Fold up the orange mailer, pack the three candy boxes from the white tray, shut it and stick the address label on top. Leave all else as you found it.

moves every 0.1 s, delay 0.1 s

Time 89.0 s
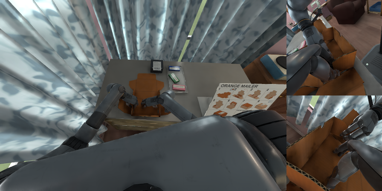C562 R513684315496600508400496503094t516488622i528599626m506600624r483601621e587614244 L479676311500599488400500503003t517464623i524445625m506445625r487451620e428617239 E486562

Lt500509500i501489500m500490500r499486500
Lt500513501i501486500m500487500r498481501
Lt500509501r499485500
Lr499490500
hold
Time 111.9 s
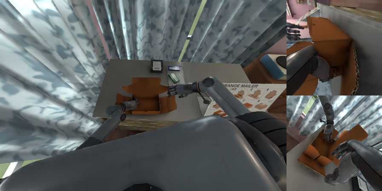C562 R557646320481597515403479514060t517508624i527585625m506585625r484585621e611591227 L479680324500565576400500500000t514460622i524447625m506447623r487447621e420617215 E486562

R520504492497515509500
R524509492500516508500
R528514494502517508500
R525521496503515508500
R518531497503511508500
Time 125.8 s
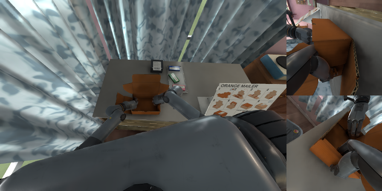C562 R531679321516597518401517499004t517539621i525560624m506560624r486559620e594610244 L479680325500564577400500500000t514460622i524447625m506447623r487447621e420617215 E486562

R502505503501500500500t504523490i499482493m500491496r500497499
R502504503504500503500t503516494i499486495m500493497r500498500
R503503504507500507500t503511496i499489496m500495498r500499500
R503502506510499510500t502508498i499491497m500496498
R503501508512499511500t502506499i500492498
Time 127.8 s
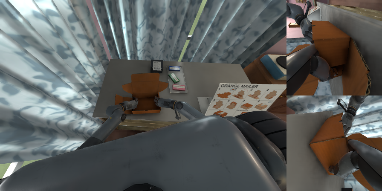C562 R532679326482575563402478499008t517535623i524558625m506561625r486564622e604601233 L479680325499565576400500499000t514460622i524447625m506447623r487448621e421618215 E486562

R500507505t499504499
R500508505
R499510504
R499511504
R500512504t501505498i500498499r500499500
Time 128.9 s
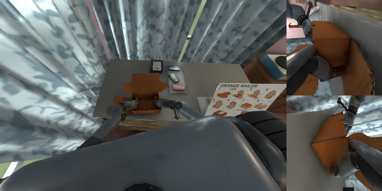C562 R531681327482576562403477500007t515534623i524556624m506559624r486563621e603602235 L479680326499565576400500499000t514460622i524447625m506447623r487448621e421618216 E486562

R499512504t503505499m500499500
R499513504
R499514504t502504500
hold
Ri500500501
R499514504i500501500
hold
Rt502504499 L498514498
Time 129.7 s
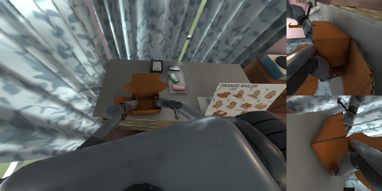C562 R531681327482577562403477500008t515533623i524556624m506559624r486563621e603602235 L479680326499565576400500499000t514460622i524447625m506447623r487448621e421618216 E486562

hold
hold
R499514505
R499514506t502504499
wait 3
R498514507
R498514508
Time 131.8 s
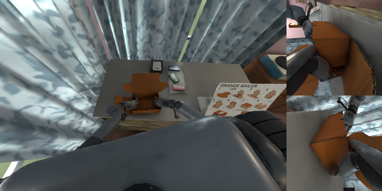C562 R531681328482577562403478500008t516533623i524557624m506559624r486563621e603603236 L479680326499564576400500499000t514460622i524447625m506447623r487448621e421618216 E486562

R497502503500499492500
R496497500498500490500
R496493498497500489500
R497491496496500489500 L497513498
R498494495492500491500 L498512498
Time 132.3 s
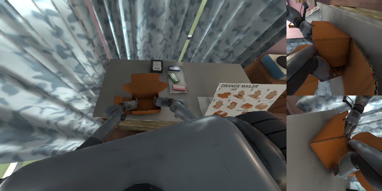C562 R530679325495582557400494499008t516533623i524557624m506559624r486562621e595607228 L478680325500564576400500499000t514460622i524447625m506447623r487448621e420617215 E486562

R498497496488501492500
R499500498486501493500
R498502497485501494500
R498504497484502495500
R498505498484502495500i500498500
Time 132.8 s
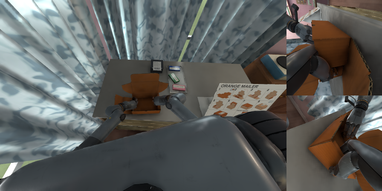C562 R530679322507593537400508500008t516533623i524558624m506558624r486562621e591611233 L478680324500564577400500500000t514460622i524447625m506447623r487448621e419617215 E486562

R499504499487501495500
R499504499491501496500
R499503499495500498500
hold
hold
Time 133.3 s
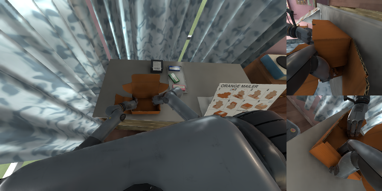C562 R530680321514597520401515499007t516534623i524557624m506558624r486562621e590612239 L479680324500564577400500500000t514460622i524447625m506447623r487448621e419617215 E486562

hold
R501502502t502512497i499494498m500497499r500499500
R503502503500499498500t504525490i499486494m500493497r500497499
R504502504t506537481i498479490m500490495r500495499
R504503504500499497500i498478489m500489495
R504502504500499498500i498477489r500497499
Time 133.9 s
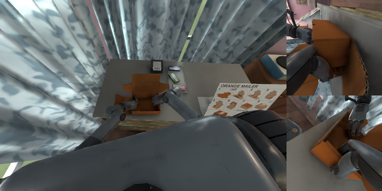C562 R531680321516597520401517498003t516538622i524558624m506558624r486558620e591612241 L479680325500564577400500500000t514460622i524447625m506447623r487447621e420617215 E486562

Rr500497499e498502500
Ri498476488
Rm500488494
hold
hold
R504502504503500502500t504528486i498481491m500491496r500499500
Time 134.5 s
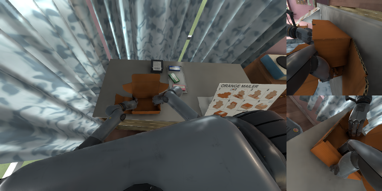C562 R531680321516597520401517497003t516538622i524558624m506558624r486557620e590612241 L479680325500564577400500500000t514460622i524447625m506447623r487447621e420617215 E486562

R504501505506500505500t503521491i499485493m500493497
R504499505510499508500t502515494i499488495m500495498r500500501
R503498506512499512500t502512496i499490496m500496498
R502498507514499514500t502509497i499491497m500496498
R502498508515499513500t501508498i499492498m500495498r500497499
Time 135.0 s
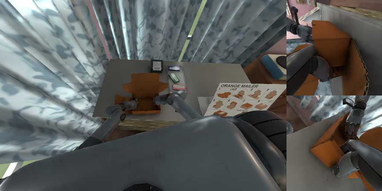C562 R531679323498593536400499497004t516537622i524557624m506559625r486559621e594609233 L478680325500564576400500500000t514460622i524447625m506447623r487448621e420617215 E486562

R501498508516501512500t501507498i499493498
R501498509517502511500t501506498m500496498
R501499509517503511500i500495498e505494490
R502500509517503510500t501507499i500496499m500497499e504495493
R503500508514503508500i500498499
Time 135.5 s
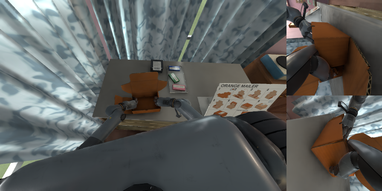C562 R531678325482578560402480497006t516534623i524555624m506558624r486561622e597605228 L478680325499565576400500499000t514460622i524446625m506447623r487449620e421617215 E486562

R503499508511502506500t501507498
R502499507507502504500t500508498m500497499
R502499506i500499500
Rt499508498m500498499
R502499506503500500500
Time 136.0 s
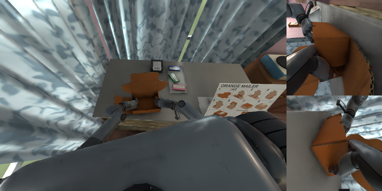C562 R531679326479572566403475497007t517533624i524555624m506558625r486562622e597605227 L478680325499565576400500498000t514460622i524446625m506447623r487448620e421618214 E486562

Rt498508498
hold
hold
R501502505
R500506505t500506498
R499507505i500499500
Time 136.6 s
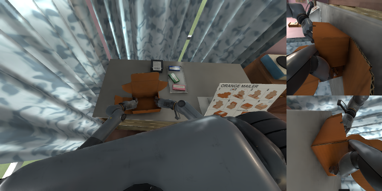C562 R531679326479571567403475496006t515534624i524555624m506558625r486562622e597605227 L478680325499565576400500498000t514460622i524447625m506447623r487448620e421618214 E486562

R499509505
R499510505i500501500
R499511505t503508498i500499499r500497499
R499511505t503508498 L498513497
R499511505
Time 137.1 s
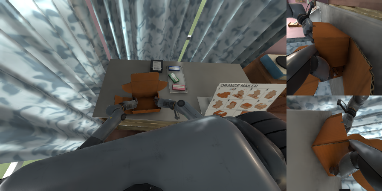C562 R530680327479572566403474497006t515533623i524555623m506558624r486562622e596606229 L478680326499565576400500498000t514460622i524446625m506447623r487448620e421618216 E486562

R498512505
hold
hold
Rt503511497i500498499m500498499
R498512505t504514496i500496499m500497499r500496499
R498513505
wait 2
L499513497
R498513505
hold
L498514497
hold
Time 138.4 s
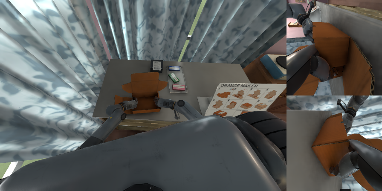C562 R530680327479572566403474497005t514533623i524553623m506558624r486562622e596606229 L478680326499565576400500498000t514460622i524447625m506447623r487448620e421618216 E486562

hold
R498513506
R498513507
hold
hold
hold
R498513508
R498513509
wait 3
R498513510
R498513511
hold
R499513510 L499514497
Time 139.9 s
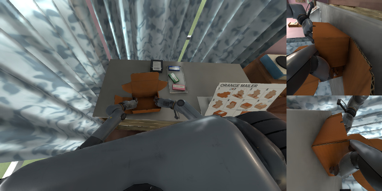C562 R530680328479572566403474497005t515533623i524553623m506557624r486561622e596606230 L478680326499565576400500498000t514460622i524447625m506447623r487448620e421618216 E486562

hold
hold
R499511508501500497500t503512497i500499499m500498499
R499508507499499494500t503510498
R497503505498499491500t503508498i500501500m500499499r500497499
R496497502495500489500t503506499
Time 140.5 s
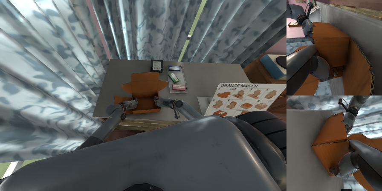C562 R530680327483575564402481496005t515534623i524555623m506558624r486561622e597606230 L478680326499565576400500499000t514460622i524446625m506447623r487448620e421618215 E486562

R496494500493500487500m500499500 L498514497500502500500
R496492498492500487500t501505499r500499500 L498513497
R498494497490501489500
R499498497488501492500r500499500 L500512497
R499501498486502493500m500501500
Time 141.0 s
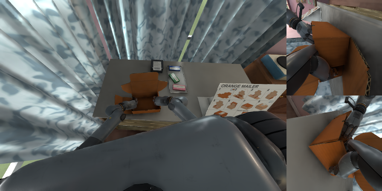C562 R530677325500586551400502498007t516534624i524556624m506558624r486559621e591610228 L479680325500565576400501499000t514460622i524446625m506447623r487448620e420617215 E486562

R499502498485502494500 L500512498
R499503498485501494500t501504499
R498504498485501495500m500499500r500499500
R498504499488501496500 L498512498
R499503499491501497500
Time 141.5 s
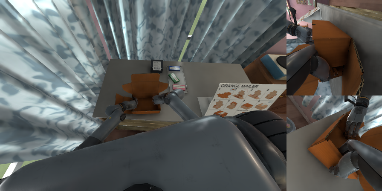C562 R530679322511596527401512498007t515534624i524557624m506558624r486558621e588613237 L479680325500565576400501500000t514460622i524447625m506447623r487448621e420617215 E486562

R499502499495500498500i500498500e495503505
R499502499498500499500t501504499r500499500
hold
hold
R502502501500500499500t502513496i499493497m500497499r500498499
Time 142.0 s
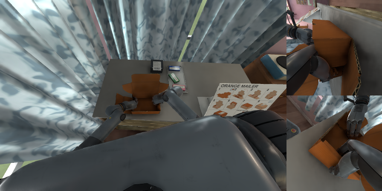C562 R530680322513597521401514498007t515533624i524557625m506557624r487557621e587614239 L479680325500565576400501500000t514460622i524447625m506447623r487448621e420617215 E486562

R503503502500500498500t504526490i499486494m500494497r500496499
R505503502500499497500t506537481i498478489m500490495r500494498
R506503502t506536481m500489495
R506503502500500498500t506536481i498476488
hold
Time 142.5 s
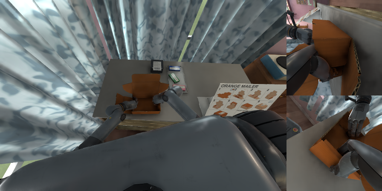C562 R531680322516597521401516497003t515537623i524557624m506557624r487556621e588614240 L479680325500565576400501500000t514460622i524447625m506447623r487447621e420617215 E486562

Rm500488494r500494498
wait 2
R505503503502500502500t505530486i498480491m500491496r500495498
R505502503505500505500t504523491i499484494m500494498r500496498
R505501504508499508500t503517494i499488495m500495498r500497499
R505500506511499511500t503514495i499489496m500496498
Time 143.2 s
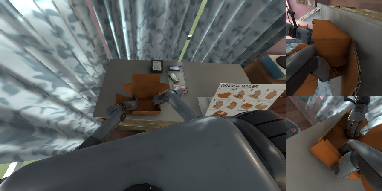C562 R531680322510596525401511497004t515537623i524557625m506557625r487556621e589612236 L479680325500565576400500500000t514460622i524447625m506447623r487447621e420617215 E486562

R505499507512500512500t502511497i499490497
R504498507513500512500t502509497i499492497m500496498
R504498507514500512500t502508498
R503498508515501511500t502508498
R503499508515503510500t501507498i500494498m500497499
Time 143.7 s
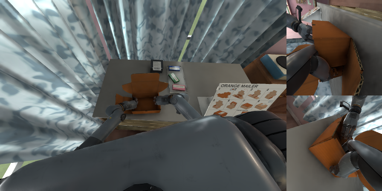C562 R531679324491590542400491496005t515536623i524556624m506558625r486558622e592609231 L479680325500565576400500499000t514460622i524446625m506447623r487448621e420617215 E486562

R503500507516503509500
R503500508517503509500e499497489
R503500509516504509500t501507498i500496499r501493497e495500491
R503500508513504507500i500497499
R503499508511503505500m500498499
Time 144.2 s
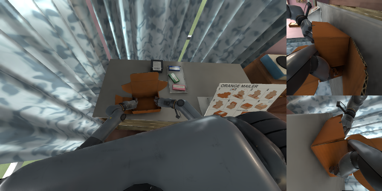C562 R531679326478573565403474496006t516533624i524554624m506558625r486561623e592608224 L479680325499565576400500499000t514460622i524446625m506447623r487448620e421617214 E486562

R503499507507502503500t499509498i500498499r501492497
hold
Ri500499500
hold
R503500506504501501500
R502503506
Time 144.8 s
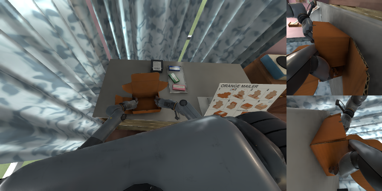C562 R531679327477569568404471496007t516533624i524554624m506558625r486562623e591608224 L479680325499565576400500498000t514460622i524447625m506447623r487448621e422618214 E486562

R501506506t499508497
R501509505m500499499
R501510505t499508498
R501511505t503509498m500498499r501494497
R501511506t503509498 L498513497
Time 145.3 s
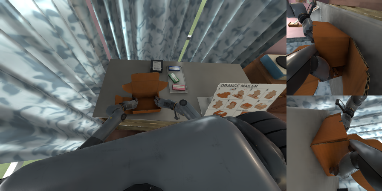C562 R531679327476569569405471496007t514532624i524554624m506558624r486561623e590609225 L479680325499565576400500498000t514460622i524447625m506447623r487448621e422618215 E486562

R501512505
Rr500495498
R500513505
hold
Rr500496498
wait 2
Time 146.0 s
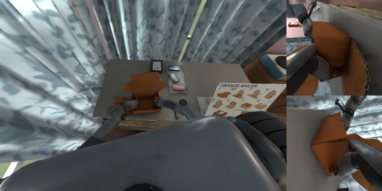C562 R530680328476569568405470497007t514532624i524554624m506558624r486562622e590609225 L478680326499565576400500498000t514460622i524447625m506447623r487448621e421618216 E486562

Ri500501500r500496499
Rt503508499r500497499
R500513505t503507499m500499500
R500514505
hold
hold
L498514497
hold
hold
hold
R500514506
R500514507
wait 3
R500514508
R500514509
hold
Rt503507498
hold
hold
R501514510
hold
R501514511
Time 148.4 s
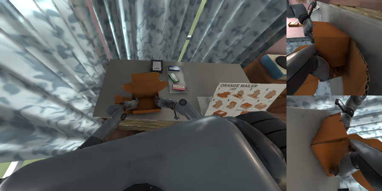C562 R530680328476569568405470497008t515532624i524554624m506557625r486562622e590609226 L478680326499565576400500498000t514460622i524447625m506447623r487448621e421618216 E486562

hold
Rt502507499
L498515498
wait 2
R501513510504499499500t502509498
R502511510504499498500t502511497i500498499m500498499
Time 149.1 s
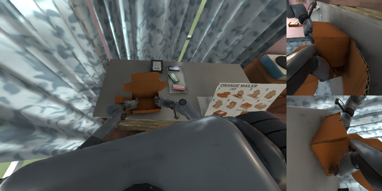C562 R530680329476569568405470497008t515531624i524554624m506557624r486562622e590609227 L478680326499565576400500498000t514460622i524447625m506447623r487448621e421618217 E486562

R502508511504498497500
R503505511503497496500
R503502511502496496500
R504498511502496496500
R504496509501496496500 L498514497
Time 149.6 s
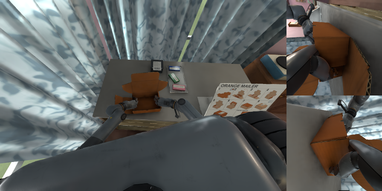C562 R531679329478571566403477492006t516533623i524555624m506558624r486561622e594608229 L479680325499565576400500498000t514460622i524446625m506447623r487448621e422618215 E486562

R505493508501497497500r500497499 L499513497
R505493507501498497500i500496499m500497499
R506495506501498498500
hold
hold
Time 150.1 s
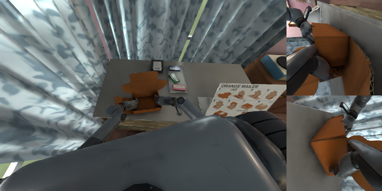C562 R532677329478573564402482488006t516535623i524556624m506559625r486562622e596607230 L479680325499565576400501498000t514460622i524446625m506447623r487449620e422618214 E486562

hold
R504501506t500506499m500495498
R504505506501500501500
R503508505500500502500
R502511505500500503500 L499513497
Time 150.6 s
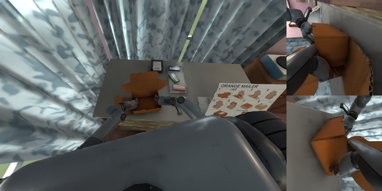C562 R532678329477573564403481486006t516535624i524557625m506559625r486562622e596607231 L479680325499565576400501498000t514460622i524446625m506447623r487449620e422618215 E486562

R501511505500500503500t500505498m500496498
R501514504500500502500r500498499
R500516504500499502500t502507498i500498499m500498499 L498513497
R501517503
R501517503501499501500 L498514497
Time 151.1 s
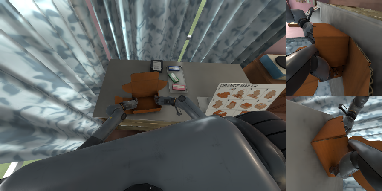C562 R531680330472574562404475486006t514534623i524555624m506558624r486561621e595608234 L478680326498565576400500498000t514460622i524446625m506447623r487448620e422618216 E486562

R501516504
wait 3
R501516504
hold
hold
R501516504504500500500 L498514497
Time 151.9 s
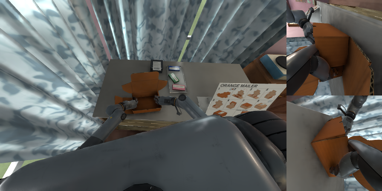C562 R531680330472575560404475486006t514534623i524555624m506558624r486561621e595608234 L478680326498565576400500498000t514460622i524446625m506447623r487448621e422618216 E486562

hold
R501515504
hold
R501516504
hold
hold
hold
R501517504
hold
hold
hold
R501518504
R501519504
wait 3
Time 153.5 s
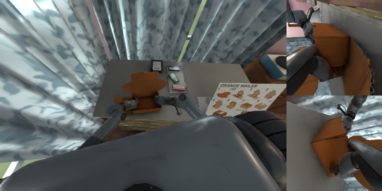C562 R531680330472575560404474487006t514534623i524555624m506558624r486561621e595608235 L478680326498565576400500498000t514460622i524446625m506447623r487448621e422618216 E486562

R501514504t504512497i500496499m500497499
R501511503504500499500t504517495i499494498m500496498r500498499
R502509504504500499500
R502508504504500498500
R503508504504500498500 L498513497
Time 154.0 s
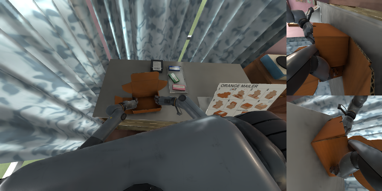C562 R531680330473575560404476487005t514535623i524555624m506558624r486561621e595608233 L478680325498565576400500498000t514460622i524446625m506447623r487448621e422618215 E486562

R504508504504500498500
hold
hold
hold
R504505504504500499500t504517494i499492497m500494498
R505503504i499491497
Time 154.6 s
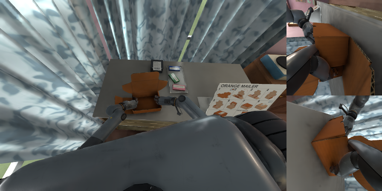C562 R532680330474575561403478487005t514536623i524556624m506558624r486562621e596608233 L479680325498565576400500498000t514460622i524446625m506447623r487448621e422618215 E486562

R505502504t504517494
Ri499490496m500493497
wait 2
R504504504
R504507504
R505510504
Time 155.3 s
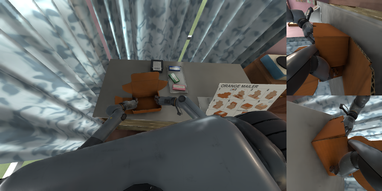C562 R532680329475575561403479486004t515536623i524556624m506559625r486562621e596607232 L479680325498565576400500498000t514460622i524446625m506447623r487448621e422618214 E486562

R505512504503500499500
R505514504
R505515504
R505516504
hold
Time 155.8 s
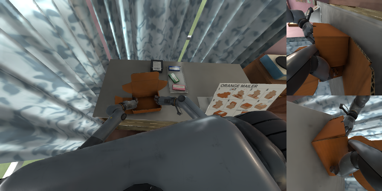C562 R532680330475575561403478486004t514536623i524556624m506558625r486562621e596608234 L479680326498565576400500498000t514460622i524446625m506447623r487448621e422618216 E486562

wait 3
R505516504
hold
hold
R505518504
hold
R505519504
hold
L498514497
hold
hold
R505517504t504515495i499492497m500494498r500498499
R505516504t504514495m500495498
R505515504t504513496i499493497
Rt504512496r500498500
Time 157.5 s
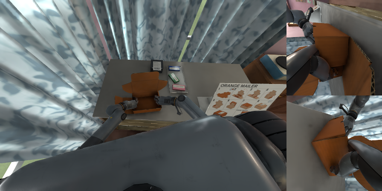C562 R532680330475576560403478486004t514536623i524556624m506559625r486562621e596608234 L479680326498565576400500498000t514460622i524446625m506447623r487448621e422618216 E486562

Rr500499500
Ri499493498
Rt504511496m500495498r500498499
hold
Ri499493498
Rt503511497 L499512497500502500500t504480492i499513495m500505498r500502499
L500508496498500500500t500501500i500501500m500501500r500501500
L502502494497498500500i500499500m500499500r500499500
L505495492495495500500t501501500i500498500m500498500r500498500
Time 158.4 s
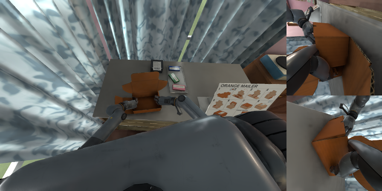C562 R532680330475576560403478486005t514536623i524556625m506559625r486562621e596608233 L479680325497567574400500496000t513462623i524446625m506447624r487447621e425619213 E486562

L507489491493495499500t501500499i500497499m500497499r500498500
L507488491490497499500t501501500i500497500m500497500r500497500
L507490490488498499500t501508500i501490499m500491500r499491500
R504516504 L508492489487499499500t503516500i501486500m500486501r499486500
L507490488487500499500t503517500i501486500m500487501r499489500e505501499
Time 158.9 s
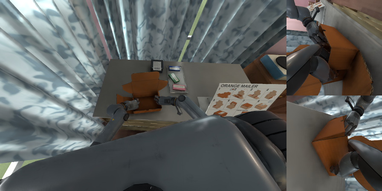C562 R532680330475576560403478486005t514536623i524556625m506559625r486562621e596608234 L482674318493579561401500489011t514467623i525440625m506440624r486441621e431620208 E486562

R505516504 L505486490486501498500t503514500r499490500e502501502
L502481495486500496500t501504501i500497500
L500476501485500495500t500499501m500498500
L505479506485500497500t499496501m500499500
L518486511485501500500
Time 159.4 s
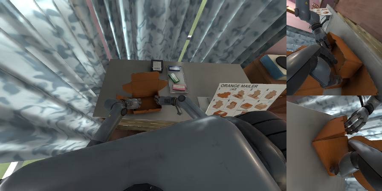C562 R532680330475576560403478486005t514536623i524556625m506559625r486562621e596608234 L483664313499592540401504489035t517480624i526429625m506429625r485428621e431620214 E486562

L526499513487501502500t500498500
L526512512490500502500e507500531
L519520509493500502500e500498524
L512521507496500501500e500499514
L507515505
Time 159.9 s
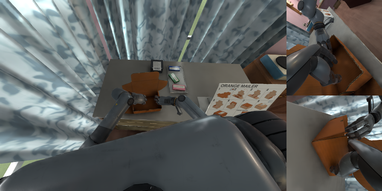C562 R532680330475576560403478486005t514536623i524556625m506559625r486562621e596608234 L494667316497597522401499490033t517478624i526429625m506428625r485428621e434620228 E486562

L504507504
hold
hold
hold
hold
hold
